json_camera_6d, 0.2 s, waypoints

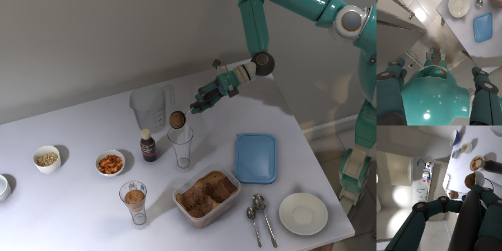R 11 -73 1775, -89 46 -2, 15 33 93, 17, tips 0 26 110, 12 68 143, -12 54 146. L 558 -146 1601, 7 60 80, -88 -34 33, 126, tips 0 75 145, 12 -74 147, -12 -74 147. Camera 2443, -6 -61 -79
{"right": {"position": [0.011, -0.073, 1.775], "rotation": [-0.435, -0.826, 0.359, 0.150, 0.327, 0.933], "gripper": 0.017, "thumb": [0.000, 0.026, 0.110], "index": [0.012, 0.068, 0.143], "middle": [-0.012, 0.054, 0.146]}, "left": {"position": [0.558, -0.146, 1.601], "rotation": [-0.470, 0.725, -0.504, -0.880, -0.342, 0.329], "gripper": 0.126, "thumb": [0.000, 0.075, 0.145], "index": [0.012, -0.074, 0.147], "middle": [-0.012, -0.074, 0.147]}}

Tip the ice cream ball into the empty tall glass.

{"right": {"position": [0.016, -0.062, 1.772], "rotation": [-0.506, -0.835, 0.215, 0.085, 0.199, 0.976], "gripper": 0.002, "thumb": [0.000, 0.034, 0.092], "index": [0.012, 0.050, 0.146], "middle": [-0.012, 0.047, 0.147]}, "left": {"position": [0.557, -0.145, 1.601], "rotation": [-0.471, 0.717, -0.514, -0.880, -0.343, 0.328], "gripper": 0.126, "thumb": [0.000, 0.075, 0.145], "index": [0.012, -0.074, 0.147], "middle": [-0.012, -0.074, 0.147]}}
